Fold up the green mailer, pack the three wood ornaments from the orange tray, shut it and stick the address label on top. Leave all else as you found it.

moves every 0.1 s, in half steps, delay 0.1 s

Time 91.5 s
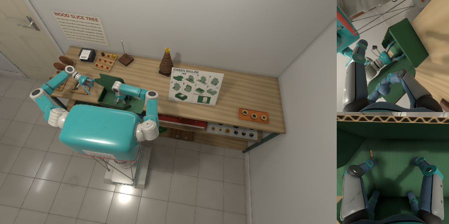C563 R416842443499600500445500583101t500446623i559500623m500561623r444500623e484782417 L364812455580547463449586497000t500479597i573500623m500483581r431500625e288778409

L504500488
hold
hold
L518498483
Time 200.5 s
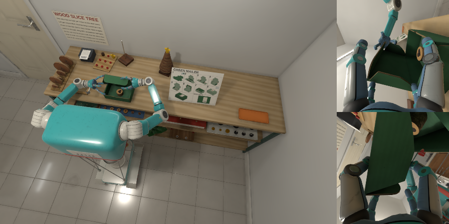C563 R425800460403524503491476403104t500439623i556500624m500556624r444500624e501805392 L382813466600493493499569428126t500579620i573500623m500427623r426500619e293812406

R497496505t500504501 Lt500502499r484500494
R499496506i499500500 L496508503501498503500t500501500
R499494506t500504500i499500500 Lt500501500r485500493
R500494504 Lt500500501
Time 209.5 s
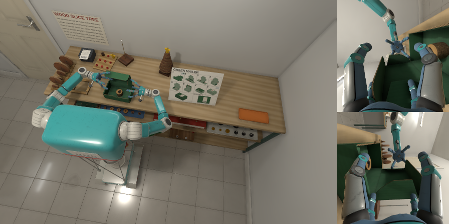C563 R436813456402495519516429568126t500429623i573500623m500573623r428500623e508810378 L390803465595509469474579445120t500561623i562500624m500427624r440500624e298801420

Rt500476486 L451486474499488497500t500495500i489500500r510500500e436512455
L446482487499486497500t500496500i488500500r511500500e442504460
L445476505498488499500t500496500i495500500r505500500
L453474520495490502500t500495500i495500500r504500500
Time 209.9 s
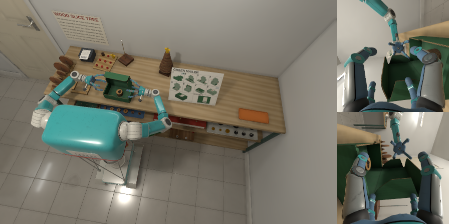C563 R435813456402495518516429568126t500428624i573500623m500573623r427500623e508810378 L378799460598508480482579442112t500554624i548500623m500428623r452500623e285801412

L473470538480492508500t500494500i496500500r504500500
L495466552467492514500t500494500
L508464561461490518500t500494500
Rt500475485 L512466563458490519500t500499500i490500499m500512503r510500499
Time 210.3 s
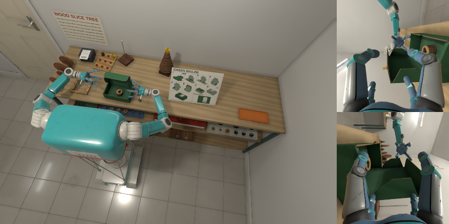C563 R436813456402495518516429568126t500428624i573500623m500573623r427500623e508810378 L375792470598513485480564425105t500546624i545500623m500428623r455500623e284793418

L514466564456490520500t500504500i499500500m500503500r501500500
Rt500475484 L514466564457490520500t500502500m500509499
Rr473500481 L515466562457490520500i504500500m500507498e531434548
L514468559460490520500t500498500m500509499
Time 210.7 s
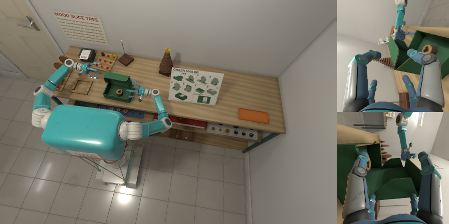C563 R435813456402495519516429568126t500428624i573500623m500573623r427500623e508810377 L377786482597521486479537410098t500548624i542500623m500437624r457500623e291781428

L509478539476492512500t500497500m500510500
L504492514491496504500t500497500m500511500
Rt500474484 Lm500511500
Lt500493499i489500499m500510500r511500498
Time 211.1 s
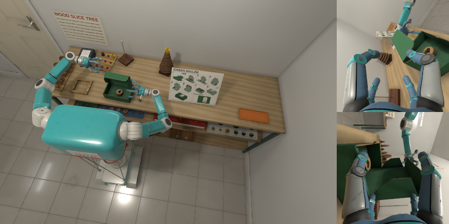C563 R435813456402495519516429568126t500428623i573500623m500573623r427500623e508810378 L378782488596526487481521404083t500545624i544500623m500449623r456500623e294776432

Lt500482496i475500494m500522497r525500494
Lt500499500i499500500m500503500r500500499
Rt500474483 L502502505t500507501i510500502m500497500r489500502
L503504506
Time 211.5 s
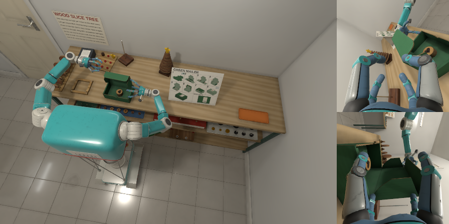C563 R435813456402495519517429568126t500428624i573500623m500573623r427500623e508810378 L378783488596526487481522404066t500540623i536500622m500460623r464500622e294776432

Li508500501r492500501
Lm500498500
Rr473500482
Rr473500483
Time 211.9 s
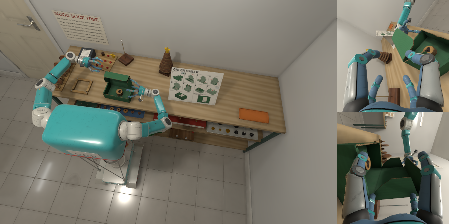C563 R435813456402495519516429568126t500428623i573500623m500573623r427500623e508810378 L378783489596526487481522404075t500544623i544500623m500456623r456500623e294776432

Rt500473483r474500483 L508500502
Rr474500484 L530502500496500500500
L549506497493498501500
Rt500473482 L557508494490498502500
Rr475500484 L554508492490500502500
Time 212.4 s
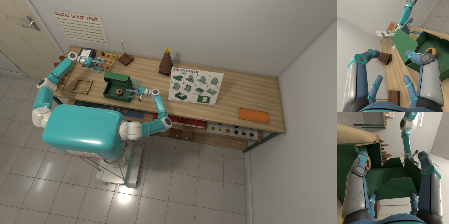C563 R436813457402495519517429569126t500428624i573500623m500573623r427500623e508810377 L385784488596526487481518403075t500544623i544500623m500456623r456500623e299777433

L543514487490502502500
L530518477495504502500
L512518465508508498500
L500514457523512494500
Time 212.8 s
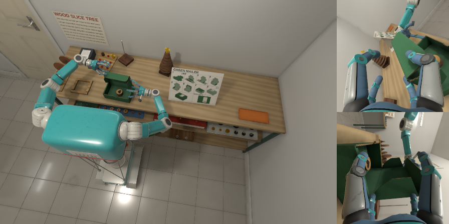C563 R436813457402495519517429569126t500428623i573500623m500573623r427500623e508810377 L393787483595526483479514403075t500544623i544500623m500456623r456500623e301780433

L496514452535512494500e466522479
L496516452542512493500e465524477
Rt500472482 L496520452545512492500e470528475
L497518460540512492500e476526476
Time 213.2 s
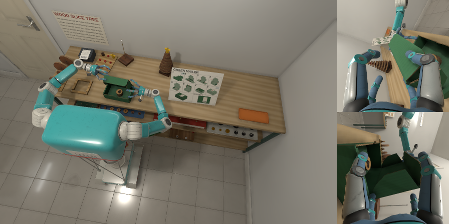C563 R436813457402495519517429569126t500428623i573500623m500573623r427500623e508810377 L392791473595526482472541413075t500544623i544500623m500456623r456500623e293785428

L499510477521508495500
L501504494505502498500
L504500502
hold
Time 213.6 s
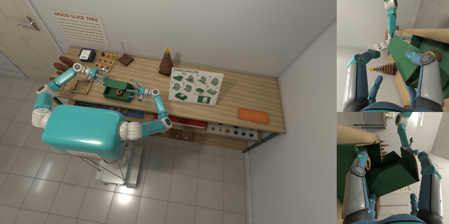C563 R436813457402495519517429569126t500428623i573500623m500573623r427500623e508810377 L392792468595526482470554422075t500544623i544500623m500456623r456500623e292787426

Rt500472481 L503504499503502499500
L499514484521506495500
L498526470535510494500
L497532467540510492500
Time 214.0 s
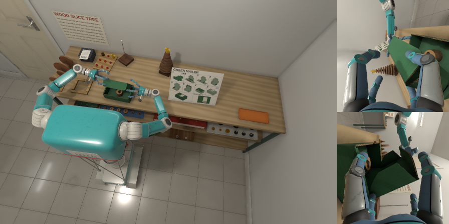C563 R435813457402495519517429569126t500428623i573500623m500573623r427500623e508810377 L391796464595526482468568434074t500544623i544500623m500456623r456500623e290790424

L498532470540510492500
L499534472539512491500
L499532477533510493500
L499520488520506497500
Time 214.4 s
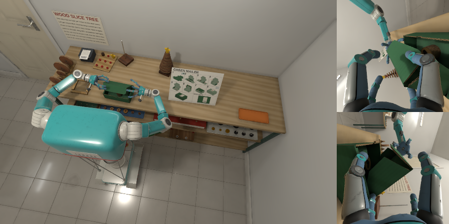C563 R435813457402495519517429569126t500428623i573500623m500573623r427500623e508810377 L391803458595526482468585457074t500543623i544500623m500456623r456500623e289797418

hold
hold
Rt500472482 L503500504t500502499
Rr475500483 L504504502501500498500
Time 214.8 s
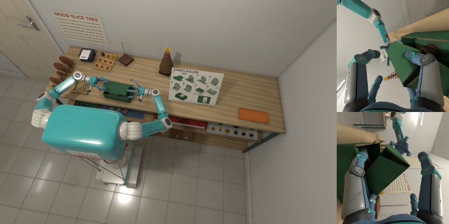C563 R435813457402495519517429569126t500428623i573500623m500573623r427500623e508810377 L391803458595526481468585459074t500543623i544500623m500456623r456500623e289798418

L503514499508502498500
Rt500473482 L501522498515504497500t500502500
L499526497518504496500
L500526496520506497500t500502501e500512491
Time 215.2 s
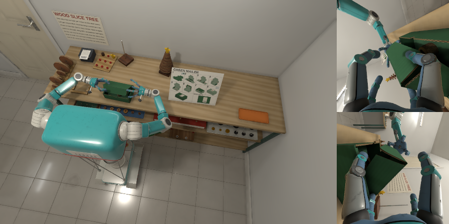C563 R435813457402495519517429569126t500428623i573500623m500573623r427500623e508810378 L391808456595526482470590470074t500544622i544500623m500456623r456500623e289801415

L502526496520506497500e500510491
Rt500473483 L501526498518504496500t500502501r499500500
L501524498513502498500
Rt500474483r475500484 L502520501504502500500
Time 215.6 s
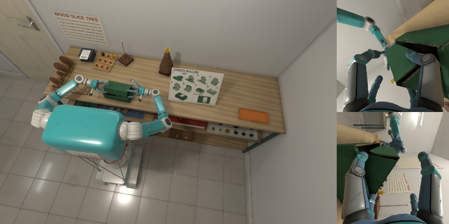C563 R435813457402495519517429569126t500428623i573500623m500573623r427500623e508810378 L390812455595526482471594481075t500545623i544500623m500456623r456500623e289803413

Rt500474483 L502514508487498502500
L502510510478494504500
Rt500474484 L502506508485496503500t500499500
Li498500500m500502500r500500501
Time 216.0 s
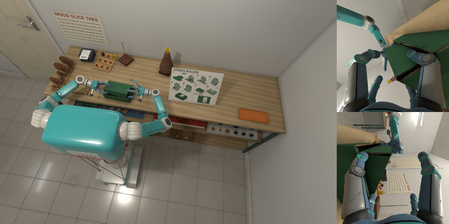C563 R435813456402495519517429569126t500428623i573500623m500573623r427500623e508810378 L391814456595526481470591472078t500547624i544500623m500456623r459500623e290804414

Rt500475484r475500485 Lt500494499i492500499m500508499r506500500
Rt500475484r476500485 Lt500490499i486500498m500513498r511500498
Rr476500486 Li491500499m500509499r509500499
Li498500499m500502500r505500499
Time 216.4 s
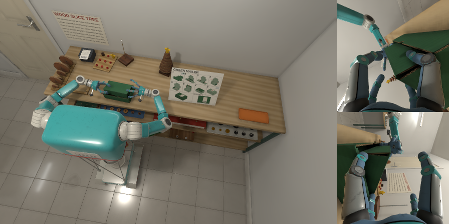C563 R435813456402495519517429568126t500428623i573500623m500573623r427500623e508810377 L391815456595526482470591472065t500545623i533500622m500467622r461500623e290804414

Rt500475485r477500486 L501502503494498503500t500495500i505500501m500495501r501500500
L500506504481496506500t500496500i507500501m500494501r499500500
L500508504471494507500t500497500i506500501m500494501
Rt500476485 L502508501469492511500t500499499i504500500r498500500
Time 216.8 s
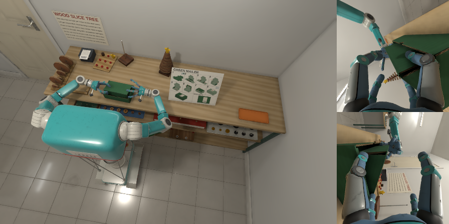C563 R436813456402495519517429568126t500428624i573500623m500573623r427500623e508810377 L391815456595526481468587461069t500543623i539500623m500461623r461500623e290803414

L502508492474490515500t500498500i498500500m500502500r503500500
L506508480479492523500
L509508475484492530500i498500500m500502500r503500500
Rt500475485 L510508476488492535500t500502500i506500500m500494500r493500500
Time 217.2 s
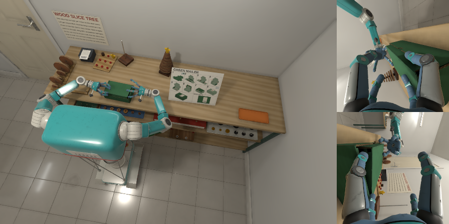C563 R436813456402495519517429568126t500428623i573500623m500573623r427500623e508810377 L392817453591539483459574447066t500542623i538500623m500462623r463500623e287798416

L510512481489492537500r491500500e493446535
L508514489492494528500r490500500e501460528
L503512495493498512500r491500500e503484511
R501500503500500500500 L498496504501502494500e499510493
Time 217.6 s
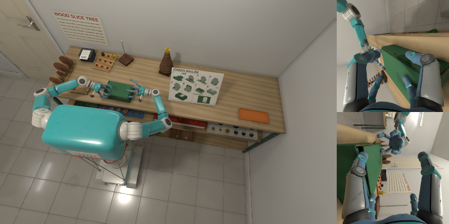C563 R436813456402495519517429569126t500427623i573500623m500573623r426500623e508810378 L393819450583553485448564443074t500544623i544500623m500456623r458500622e286790422

Rt500475484 Lr492500501
Lr493500501
Rt500486490r489500491 L502498501
Rt500488492r491500493
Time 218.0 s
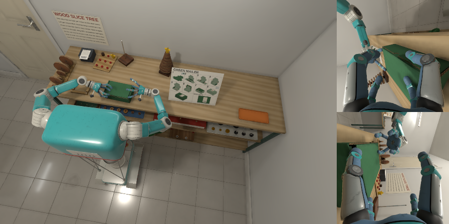C563 R435811457402493519518429568126t500417618i573500623m500573623r416500618e508810378 L393818451585551485450566444075t500544623i544500623m500456623r454500623e286791421

Rt500490494r494500495
R507524495498500495500t500492495r496500497 L503504499497498505500r497500500
R511550492497500489500t500494496r497500498 L505516491491494520500
R513566489497502485500t500495497r499500500 L507522486490494527500r498500500
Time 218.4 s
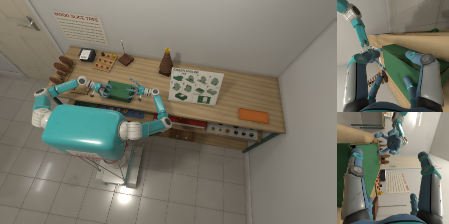C563 R435812457402494518517429568126t500421621i573500623m500573623r421500619e508810378 L393820450581556485447561441075t500544623i544500623m500456623r453500623e287789422

R513564493496502486500t500493496r497500499 L506514494493496517500
Rt500489494 Lr498500500
R507552504t500485492r488500495 L500510500
Rt500483491r485500493 Lr496500501
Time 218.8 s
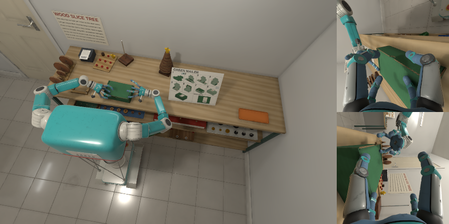C563 R436814456402496518516430570126t500433626i573500623m500573623r434500625e508810377 L393821449578561486444557439075t500544623i544500623m500456623r457500623e288787424

Rt500480490r482500492
R506538501t500479490r481500492 L501498503496500503500t500493500i493500500m500507500r506500501
R506514501t500478489r480500491 L499470506497500510500t500488500i488500500m500512500r511500500
R509488500500502491500t500478488r479500490 L497450514499500515500t500498500i497500500m500503500r504500500
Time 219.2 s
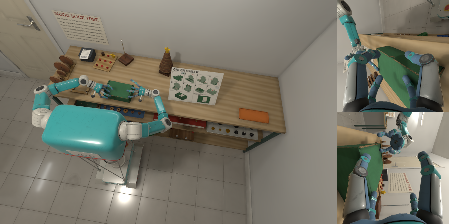C563 R436813456402497519516430570126t500431625i573500623m500573623r433500626e509810377 L393818449576564486442554439063t500538623i539500623m500461623r461500623e288785425

R522464493t500478487r478500489e531474494 L493456521502500517500t500489497i484500496m500516496r517500496
R532452490507498490500r484500491 L487474525503502515500t500498500i498500500m500502500r502500500
R536446496517492480500t500501501r499500499 L484484530503502515500t500495499i493500499m500507499r507500499
R534456504529488468500t500513508r511500506 L482488534502500517500t500486496i481500494m500519494r519500494
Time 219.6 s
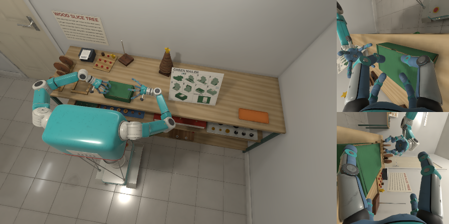C563 R442805455402505517508425566126t500411614i573500623m500573623r413500616e516803377 L390812455567573487436548440050t500532622i531500622m500469622r469500622e290776430

R529470513538482454500t500515509r513500507 L482488534504500518500t500499500i498500500m500502500r502500500
R523478517544480446500t500511506r510500505 L483486532504500518500t500504502i506500502m500494502r494500502
R522480518547478441500 L482486534504500518500
R523482517547478441500r503500501 L482488534504500518500t500503501
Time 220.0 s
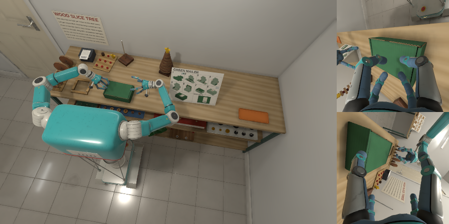C563 R449801459410542510463413533126t500427623i573500623m500573623r426500623e521789385 L386809464555583489429539442048t500531623i530500623m500470623r470500623e293770433

R522482518548476444500 L483488532504500518500
R520484517548476444500e510438528 L483488532504500518500
R518484517548476444500 L482488534503500520500r499500500
R519482515548474444500 L484488530502500517500
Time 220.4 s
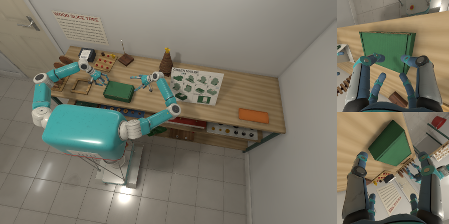C563 R453799463429568515431428498126t500427624i573500623m500573623r428500623e523776391 L382808471545589491425532442050t500532623i532500623m500469623r469500623e298764436

R521484516545474445500 L491490518503500511500
R518486517544474446500 L494496506
R517490518545474445500
R517492518547474441500
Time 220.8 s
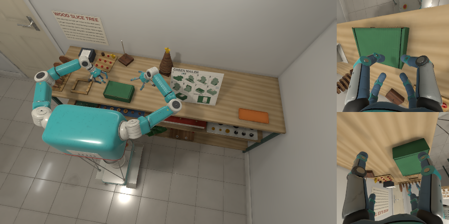C563 R458797468457585531413469463126t500427624i573500623m500573623r428500623e523767394 L381807474540591492423529443050t500532623i532500623m500469623r468500623e299762437

R518494521546472443500
R517496523544472442500
R517500523544474442500
R517500523544474442500
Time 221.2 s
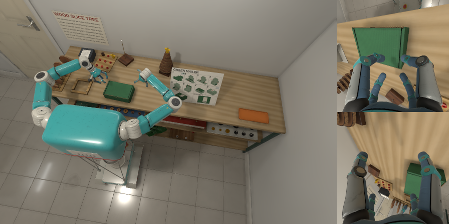C563 R462797473485583554421523443126t500427624i573500623m500573623r427500623e523763395 L381807474540591492423529443050t500532623i532500623m500469623r468500623e299762437

R517500523544474442500
R515498519538480450500
R509496509521490473500
hold
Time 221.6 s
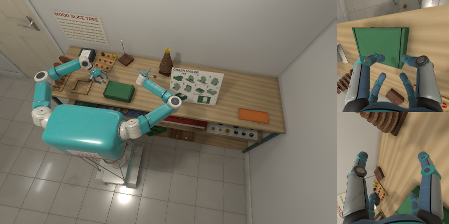C563 R466797478501568573444561444126t500427624i573500623m500573623r427500623e523763395 L381807474540591492423529443050t500532623i532500623m500469623r468500623e299762437

hold
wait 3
L497496496
L498494495
hold
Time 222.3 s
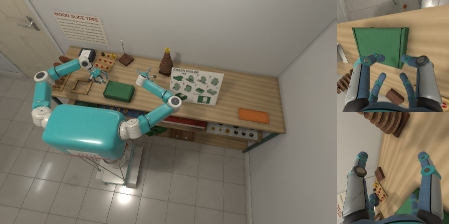C563 R466797478501568573444561444126t500427624i573500623m500573623r427500623e523763395 L380806473540591492423529443050t500532623i532500623m500469623r468500623e299762437

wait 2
Ri501500500r499500500
Ri507500497r493500497
Ri512500494r488500494
Ri516500491r481500488
hold
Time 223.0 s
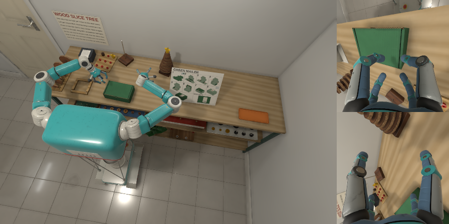C563 R466797478501568573444561444126t500427624i581500619m500573623r419500619e523763395 L380806473540591492423529443050t500532623i532500623m500469623r468500623e299762437

Ri511500492r489500492
Rr493500495
Ri506500495
hold
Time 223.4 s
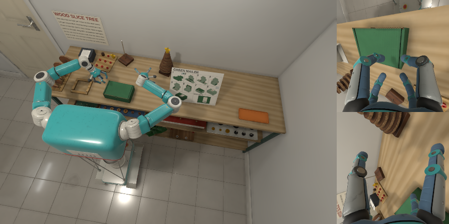C563 R466797478501568573444561444126t500427624i594500610m500573623r404500609e523763395 L380806473540591492423529443050t500532623i532500623m500469623r468500623e299762437

B500500502
B500500507
B500500516
B500500526
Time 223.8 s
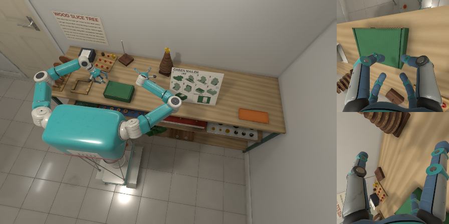C563 R465797479500568573444561444126t500427624i596500609m500573623r405500610e523763397 L379806473541591492424529442050t500532623i532500623m500469623r468500623e297762435

L497496496 B500501535
R498498499 L496498498 B500502542
B500504548
B500505555
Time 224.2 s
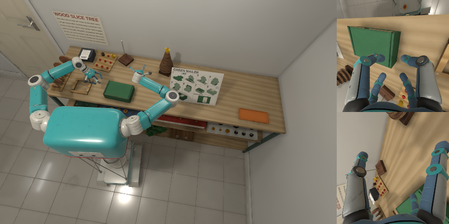C563 R448797487491568573452561437126t500427624i596500609m500573623r405500610e516763413 L364806470541591498432529433050t500532623i532500623m500469623r468500623e288762423

R497498501 B500507560
L498496499 B500509565
B500511570
B501514574
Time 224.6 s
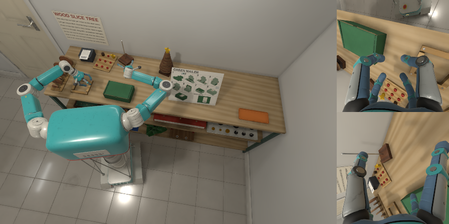C563 R425797495479568570463561430126t500427624i596500609m500573623r405500610e503763436 L345806464541591505444529422050t500532623i532500623m500469623r468500623e277762401

B501516578
R498498499 B502519577
L500498500 B503522579
B504524576
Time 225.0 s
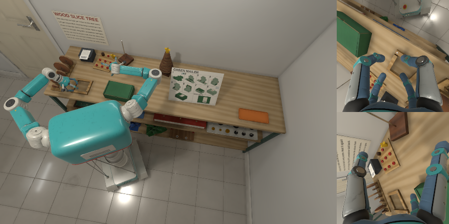C563 R390797498462568563481561423126t500427624i596500609m500573623r405500610e478763462 L320806449539591514465529411050t500532623i532500623m500469623r468500623e269762371

R497498501 B504527570
B504530565
L501498498 B504533561
B503535555
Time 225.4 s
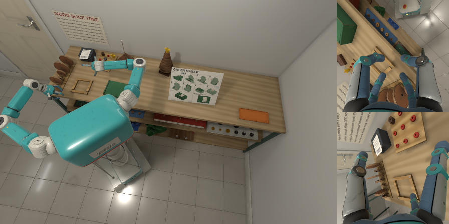C563 R353797495448568551501561421126t500427624i596500609m500573623r405500610e448763482 L298806430534591524488529405050t500532623i532500623m500469623r468500623e268762343

L500498500 B502538548
R504498500 B502540544
B501543540
R498498499 B501545528
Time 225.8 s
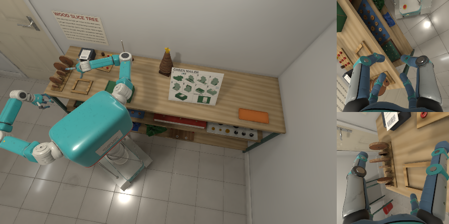C563 R324797486438568540518561423126t500427624i596500609m500573623r405500610e424763492 L283806411528591530508529405050t500532623i532500623m500469623r468500623e271762323

B500546525
B500548518
B499549510
R503496499 B499550505
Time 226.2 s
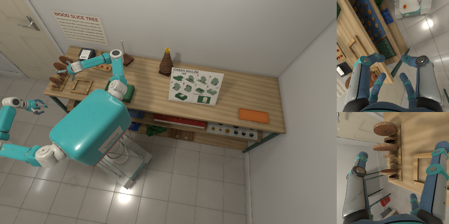C563 R313797482435568534524561424126t500427624i596500609m500573623r405500610e413763495 L278806404526591532516529406050t500532623i532500623m500469623r468500623e273762314

L504496500
hold
R503498499
hold
